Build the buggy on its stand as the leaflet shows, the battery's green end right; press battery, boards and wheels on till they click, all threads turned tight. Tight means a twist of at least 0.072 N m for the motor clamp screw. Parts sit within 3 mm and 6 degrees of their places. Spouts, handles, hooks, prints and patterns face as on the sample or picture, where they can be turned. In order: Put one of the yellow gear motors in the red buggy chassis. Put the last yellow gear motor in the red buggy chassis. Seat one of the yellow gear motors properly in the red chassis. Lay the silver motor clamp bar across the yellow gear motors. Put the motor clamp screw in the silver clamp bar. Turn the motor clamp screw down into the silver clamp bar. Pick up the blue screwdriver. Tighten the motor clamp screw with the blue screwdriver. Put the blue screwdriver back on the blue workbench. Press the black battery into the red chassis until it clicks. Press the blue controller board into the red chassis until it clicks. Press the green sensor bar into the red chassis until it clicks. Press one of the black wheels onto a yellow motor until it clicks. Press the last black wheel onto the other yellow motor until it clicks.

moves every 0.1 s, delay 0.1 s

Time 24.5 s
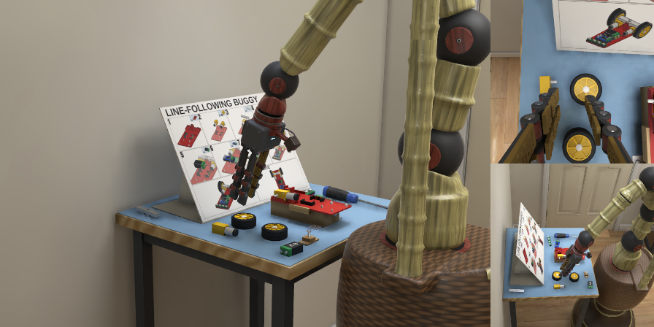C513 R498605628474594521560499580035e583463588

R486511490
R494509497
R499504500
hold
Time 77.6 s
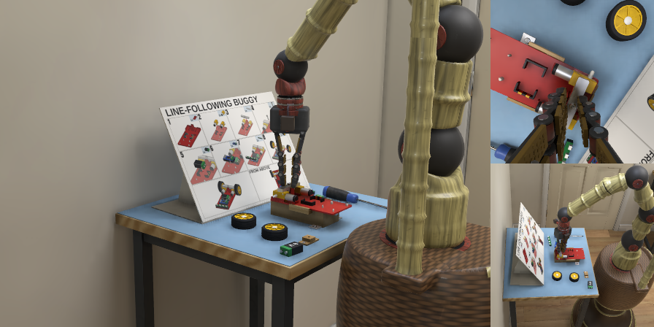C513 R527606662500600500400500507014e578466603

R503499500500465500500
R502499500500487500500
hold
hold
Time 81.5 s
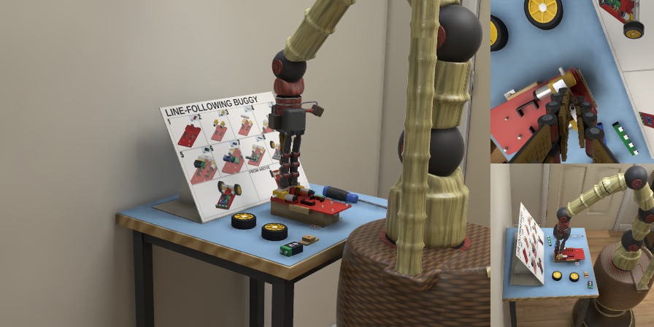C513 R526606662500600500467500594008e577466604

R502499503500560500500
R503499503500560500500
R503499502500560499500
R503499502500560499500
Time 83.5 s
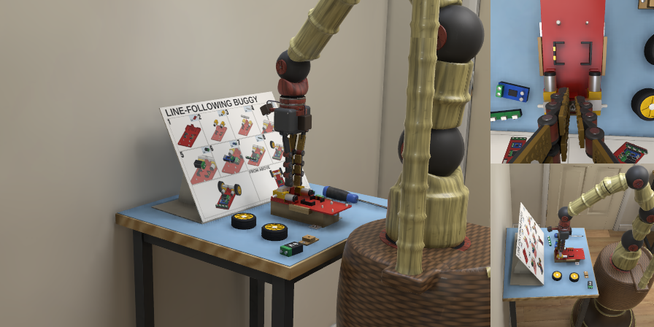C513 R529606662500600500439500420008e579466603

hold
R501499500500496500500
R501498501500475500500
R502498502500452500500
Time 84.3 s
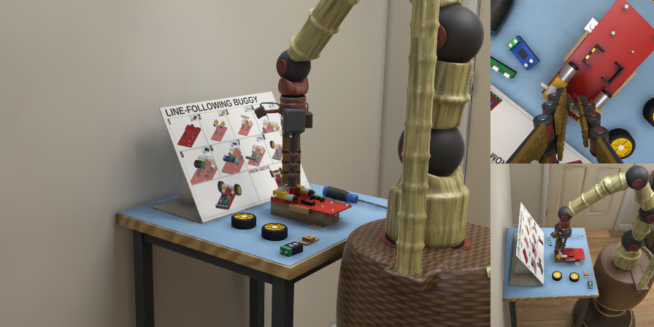C513 R529606663500600500516500401015e579466603

R499499503500440500500
R498499502500440500500
R498499501500440500500
R498498500500440500500
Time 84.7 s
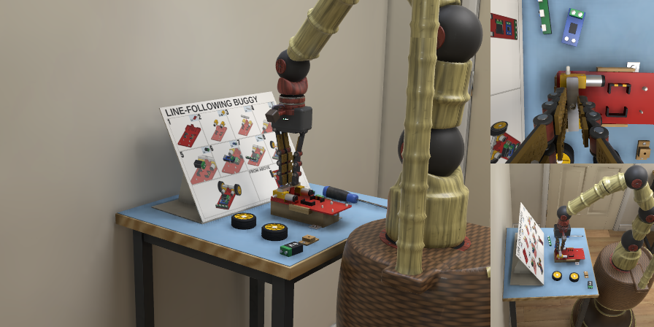C513 R528606665500600500587500451015e578466604

R498498500500440500500
R498499499500440500500
R498499498499440500500
R498499498499440500500
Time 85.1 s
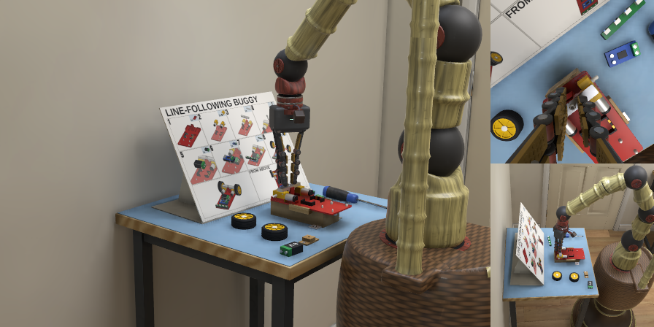C513 R527605665500600501593500537015e577467604

R499498497500440500500
R500499496500440501500
R501499496500440501500
R501499497500440500500
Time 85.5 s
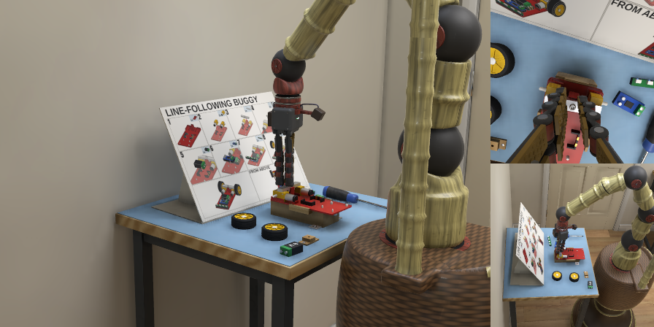C513 R526605663500600500528500596015e577467604

R501498497500440500500
R502498497500440500500
R503499497500441500500
R504499497500441500500
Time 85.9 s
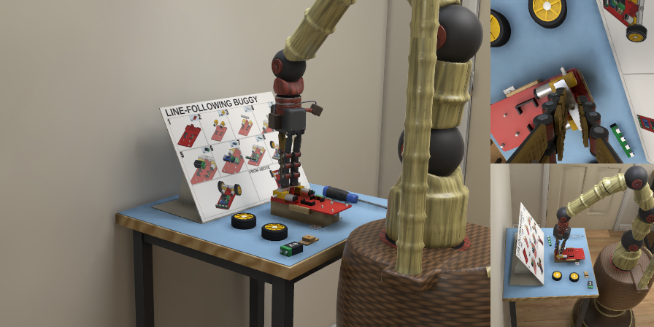C513 R526605662500600500443500582015e578466603

R504498498500440501500
R504498499500440501500
R504499500500440500500
R504499501500444500500
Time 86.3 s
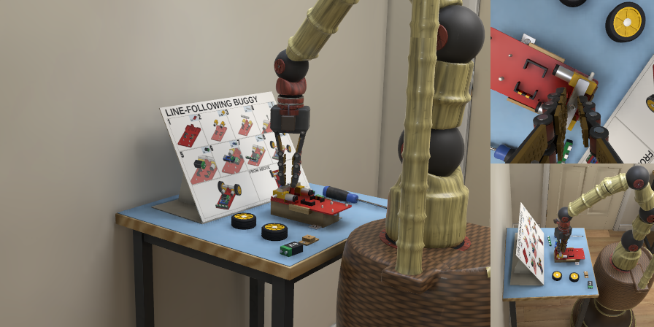C513 R527605661500600500400500507015e579466602

R503499501500465500500
R502499500500487500500
hold
hold
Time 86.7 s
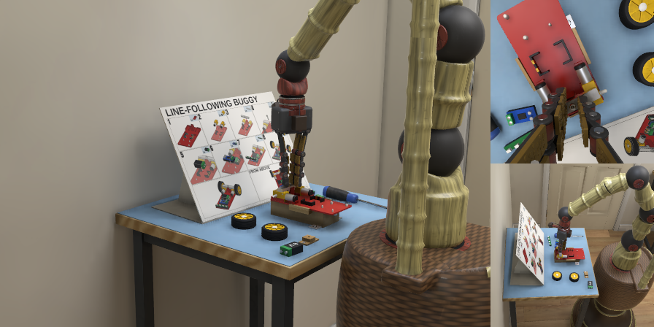C513 R528606662500600500411500454015e579466602

hold
R501500499
R501501499
R501499500
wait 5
R501499499500500500493
hold
hold
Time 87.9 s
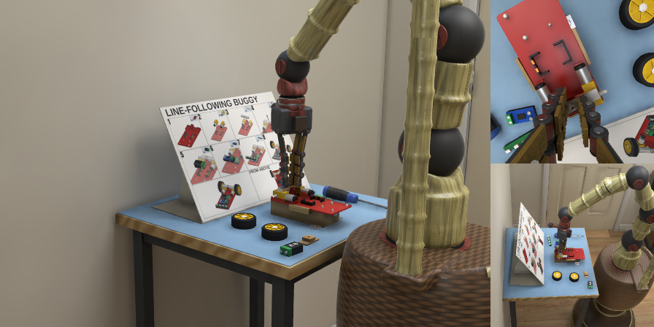C513 R528606662500600500411500455015e579466602

hold
R501498500500500500496
hold
R501498500500501500500
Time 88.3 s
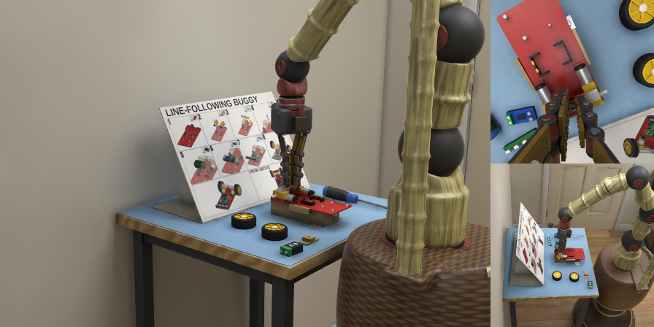C513 R528606661500600500411500455008e579466602

R500498500500518500500
R499498499500542500500
R498498499500556500500
R497498500500559500500
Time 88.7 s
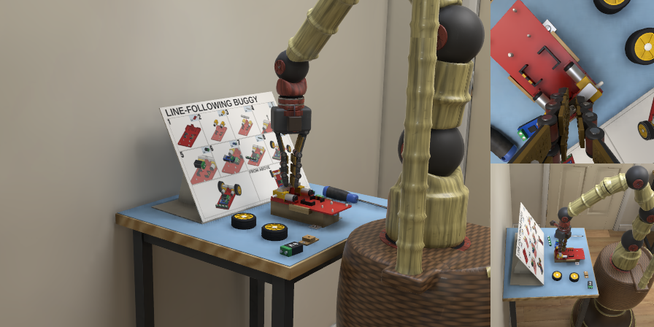C513 R528606661500600500400500494008e578466603

R497498501500560500500
R498498501501560500500
R499499502501560500500
R499499502500560500500
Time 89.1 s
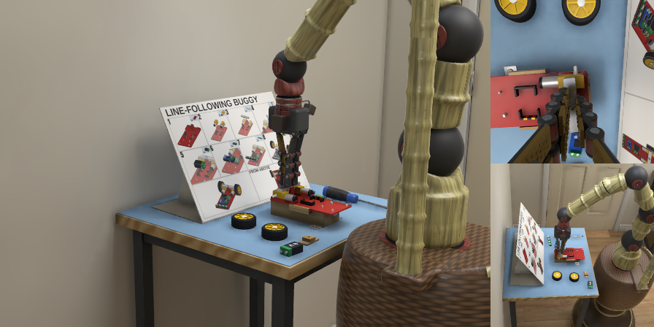C513 R526606662500600500425500566008e578467603

R500498503500560500500
R501498503500560500500
R502499503500560500500
R502499503500560500500
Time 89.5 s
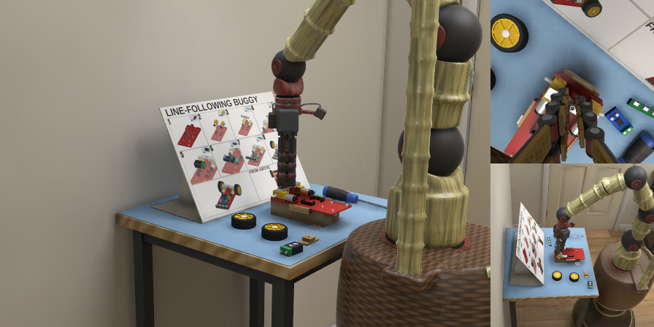C513 R526606663500600500516500599008e577467604

R503499502500560500500
R503499502500560500500
R504499501500560500500
R504499501500560499500
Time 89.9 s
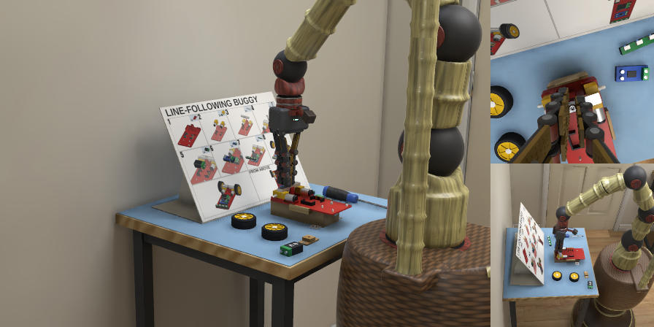C513 R527606664500600500581500559008e577467604

R504499500500560499500
R504499499501560500500
R504499498501560500500
R504499498500560500500
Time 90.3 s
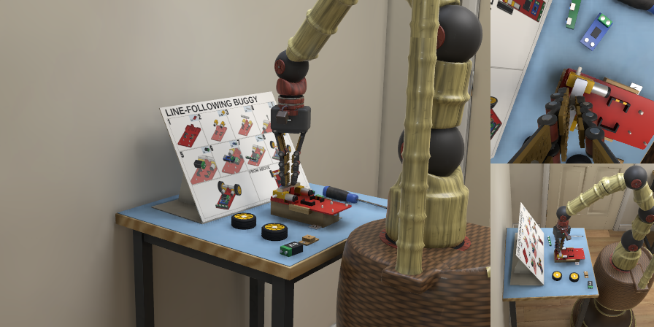C513 R528606664500600500593500463008e578467604

R503499497500560500500
R503499497500560500500
R502499496500560500500
R501499496500560500500
